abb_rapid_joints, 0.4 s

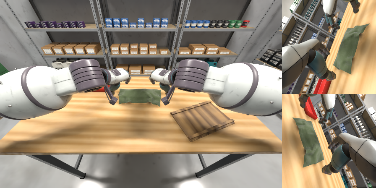R joints 110 52 -74 135 34 -77 38, 692 -108 92, 44 -22 -87, 76 61 23, 83, tips 22 6 153, 30 109 154, 6 110 154. L joints 104 53 -67 135 33 -77 34, 694 120 93, 44 22 -87, -76 61 -23, 83, tips 21 -6 153, 30 -110 154, 6 -110 155. Torso joints 274. Base. Head 0 42. Camera 263 0 429, 74 0 -67, 0 -100 0
T_ROB_R: MoveAbsJ [110.1,52.5,-73.7,134.5,33.6,-76.6,37.6], vmax, fine, tool0;
T_ROB_R: g_MoveTo 82.7;
T_ROB_R: Set_thumb [21.5,6.3,153.5];
T_ROB_R: Set_index [30.2,109.2,154.3];
T_ROB_R: Set_middle [5.6,109.8,154.4];
T_ROB_L: MoveAbsJ [104.5,53.0,-67.3,134.6,33.3,-77.2,33.7], vmax, fine, tool0;
T_ROB_L: g_MoveTo 83.2;
T_ROB_L: Set_thumb [21.2,-6.2,153.1];
T_ROB_L: Set_index [30.0,-109.7,154.4];
T_ROB_L: Set_middle [5.9,-109.8,154.6];
Set_torso [274.3];
Set_base [0.0,0.0,0.0];
Set_head [0.1,42.2];

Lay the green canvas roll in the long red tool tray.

T_ROB_R: MoveAbsJ [109.4,48.7,-70.5,130.0,39.0,-84.5,48.7], vmax, fine, tool0;
T_ROB_R: Set_thumb [21.6,6.0,153.6];
T_ROB_R: Set_index [30.1,109.2,154.3];
T_ROB_R: Set_middle [5.6,109.9,154.4];
T_ROB_L: MoveAbsJ [104.0,49.1,-64.0,130.1,38.5,-85.4,44.8], vmax, fine, tool0;
T_ROB_L: g_MoveTo 83.5;
T_ROB_L: Set_thumb [21.2,-5.7,153.5];
T_ROB_L: Set_index [30.0,-109.7,154.7];
T_ROB_L: Set_middle [6.0,-109.9,154.6];
Set_base [-0.2,0.0,0.0];
